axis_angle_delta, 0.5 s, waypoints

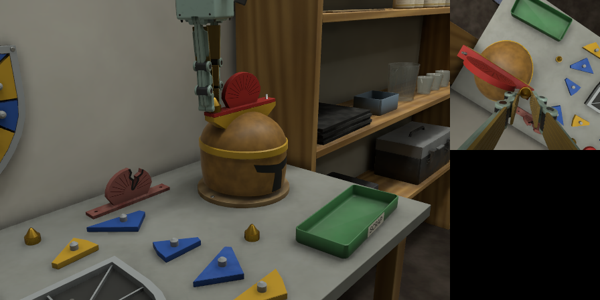R 713 627 237, 0 0 -100, -42 91 0, 27. Camera 49 1241 420, 68 -67 -32, -71 -71 -3

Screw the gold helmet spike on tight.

position: -0.4 0.4 0.0; rotation: 0.00 0.00 1.00 31.8; gripper: 4.2
